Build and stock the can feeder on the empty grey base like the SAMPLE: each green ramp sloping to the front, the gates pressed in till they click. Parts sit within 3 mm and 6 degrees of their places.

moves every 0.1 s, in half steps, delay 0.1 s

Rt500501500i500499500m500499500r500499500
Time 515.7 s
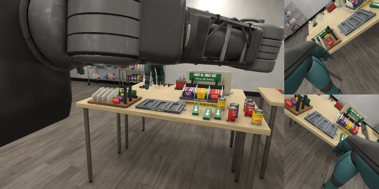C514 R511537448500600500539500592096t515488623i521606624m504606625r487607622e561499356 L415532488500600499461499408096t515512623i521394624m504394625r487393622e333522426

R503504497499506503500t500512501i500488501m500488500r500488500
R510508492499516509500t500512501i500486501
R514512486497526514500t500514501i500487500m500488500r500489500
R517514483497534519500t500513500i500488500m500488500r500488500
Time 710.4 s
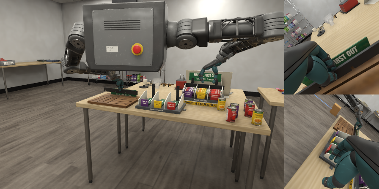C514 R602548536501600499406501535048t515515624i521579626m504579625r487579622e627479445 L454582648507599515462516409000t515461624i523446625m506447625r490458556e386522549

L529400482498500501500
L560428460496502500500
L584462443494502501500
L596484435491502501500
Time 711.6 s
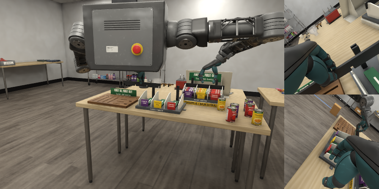C514 R602548536501600499406501535048t515515624i521579626m504579625r487579622e627479445 L502566619504600503459505409000t515461624i523446625m506447625r490457555e404524557

L611498459494500501500
L613498462494502501500
L613498465494502501500e601492507
L613498465494502501500e604488504
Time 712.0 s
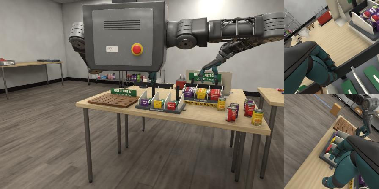C514 R602548536501600499406501535048t515515624i521579626m504579625r487579622e627479445 L524566610503600498458500409000t515461624i523446625m506447625r490457555e423526559

L597504470494502501500e592490497
L572514476e570496491
L541524486497500499500
L518534496
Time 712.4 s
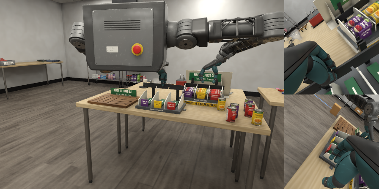C514 R602548536501600499406501535048t515515624i521579626m504579625r487579622e627479445 L542568605502600495457496410000t515461624i523446625m506447625r490457555e441524559

L504534500
L502520499
hold
hold
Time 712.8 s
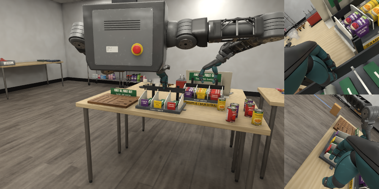C514 R602548536501600499406501535048t515515624i521579626m504579625r487579622e627479445 L543573604502600494457496410000t515461624i523446625m506447625r490457555e444526557

Lt505460476i495523488
hold
L498500501
L498504501498498501500
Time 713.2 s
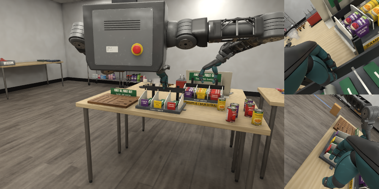C514 R602548536501600499406501535048t515515624i521579626m504579625r487579622e627479445 L543573604502600494457496410000t515461624i524447625m506447625r490457555e444526557

L498508501t505459475i494521489
L500510500
L500510500
L500512500
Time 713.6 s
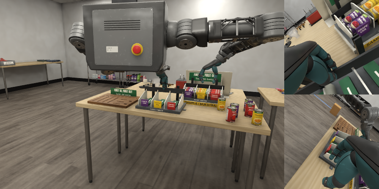C514 R602548536501600499406501535048t515515624i521579626m504579625r487579622e627479445 L543575604502600493458495409000t514461624i524447625m506446625r490457555e444526557

L500512500
L500512500
L500512500
L500512500
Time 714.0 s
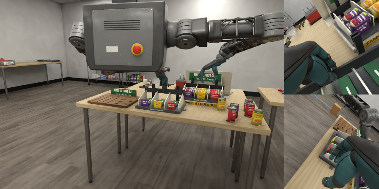C514 R602548536501600499406501535048t515515624i521579626m504579625r487579622e627479445 L543577604502600494458495409000t514461624i524447625m506446625r490457555e444527556

L500512500
L500514500
L500500500
hold
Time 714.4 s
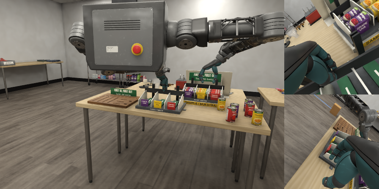C514 R602548536501600499406501535048t515515624i521579626m504579625r487579622e627479445 L544578605502600494458495409000t514461624i524447625m506447625r490457555e445528556

hold
hold
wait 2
L499498498
L500492500t506459476
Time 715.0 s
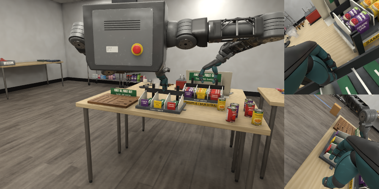C514 R602548536501600499406501535048t515515624i521579626m504579625r487579622e627479445 L543578604502600494458495409000t514461624i524447625m506447625r490457555e445528556

L498482501
L501476502
L500476500
L500484500
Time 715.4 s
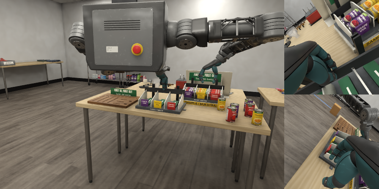C514 R602548536501600499406501535048t515515624i521579626m504579625r487579622e627479445 L543575604502600493458495409000t514461624i524447625m506446625r490457555e445527556

hold
hold
hold
L499500498511494498500
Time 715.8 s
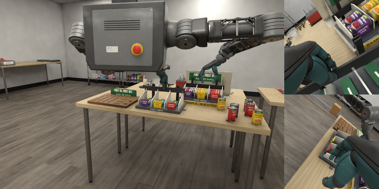C514 R602548536501600499406501535048t515515624i521579626m504579625r487579622e627479445 L543573604502600493458495409000t514461624i524447625m506446625r490457555e444526557

L499500494518490496500
L498502489523490495500
L497502492520492494500
L500500496514494496500
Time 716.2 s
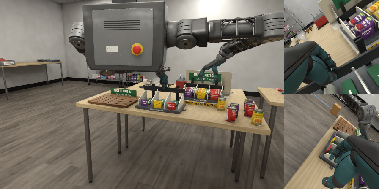C514 R602548536501600499406501535048t515515624i521579626m504579625r487579622e627479445 L543573604505600506463507407000t514461624i524447625m506446625r490457555e443528556

hold
hold
Lt507459476i494522488
hold
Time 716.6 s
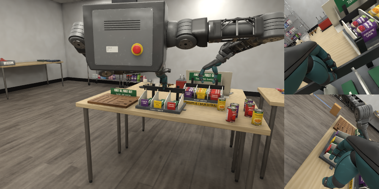C514 R602548536501600499406501535048t515515624i521579626m504579625r487579622e627479445 L543573603506599510465511407000t514461624i524447625m506446625r490457555e442530555

hold
L500502500
L500504500
L500510500
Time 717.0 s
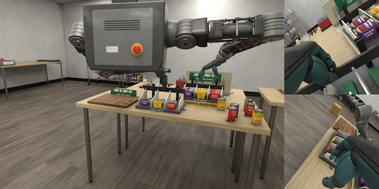C514 R602548536501600499406501535048t515515624i521579626m504579625r487579622e627479445 L543573603506599510465511407000t515461624i523447625m506447625r490457555e442530555

L500512500
L500512500
L500512500
L500512500
